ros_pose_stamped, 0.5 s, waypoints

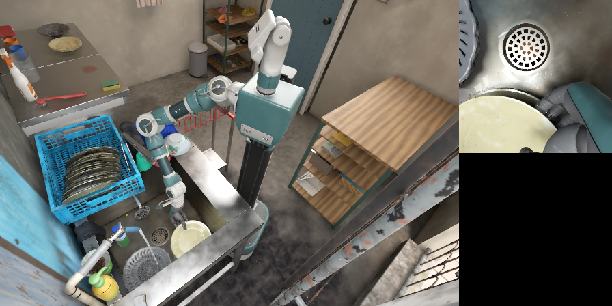R 389 -160 88, 26 74 -62, 2 -65 -76, 34, tips 15 29 124, 21 80 125, 4 76 125, -13 71 122, -29 59 109. Base. Camera 771 195 1251, -61 -26 -75, -48 87 9
pose: {position: {x: 0.3888, y: -0.1601, z: 0.0876}, orientation: {x: -0.900, y: 0.046, z: -0.121, w: 0.416}}
gripper: {position: 0.0340}
thumb: {thumb_x: 0.0153, thumb_y: 0.0290, thumb_z: 0.1240}
index: {index_x: 0.0210, index_y: 0.0802, index_z: 0.1253}
middle: {middle_x: 0.0036, middle_y: 0.0757, middle_z: 0.1253}
ring: {ring_x: -0.0128, ring_y: 0.0711, ring_z: 0.1220}
little: {little_x: -0.0293, little_y: 0.0586, little_z: 0.1092}
base: {forward: 0.0000, left: 0.0000, turn_left: 0.000}

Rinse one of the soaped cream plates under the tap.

pose: {position: {x: 0.3892, y: -0.1573, z: 0.0844}, orientation: {x: -0.899, y: 0.058, z: -0.127, w: 0.415}}
gripper: {position: 0.0297}
thumb: {thumb_x: 0.0154, thumb_y: 0.0328, thumb_z: 0.1240}
index: {index_x: 0.0210, index_y: 0.0804, index_z: 0.1251}
middle: {middle_x: 0.0037, middle_y: 0.0756, middle_z: 0.1252}
ring: {ring_x: -0.0125, ring_y: 0.0706, ring_z: 0.1218}
little: {little_x: -0.0277, little_y: 0.0573, little_z: 0.1089}
base: {forward: 0.0002, left: 0.0001, turn_left: 0.000}
